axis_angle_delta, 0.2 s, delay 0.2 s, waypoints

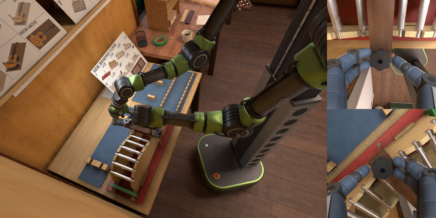R 673 -56 1019, -5 -2 -100, -92 -39 5, 39, tips 0 -29 145, 12 27 147, -12 28 147. L 520 33 1020, 3 4 -100, -60 -80 -5, 35, tips 0 27 145, 12 -25 146, -12 -25 146. Base. Camera 483 480 1846, -1 -56 -83, -98 17 -10

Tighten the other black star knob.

right position: 0.0 0.0 0.1; rotation: -0.01 0.00 1.00 37.5; gripper: 3.9; thumb: 0.0 0.0 0.0; index: 0.0 0.0 0.0; middle: 0.0 0.0 0.0
left position: 0.1 0.0 0.0; rotation: 0.00 0.00 1.00 37.5; index: 0.0 -0.1 0.0; middle: 0.0 -0.1 -0.1
base: 0.0 0.0 0.0
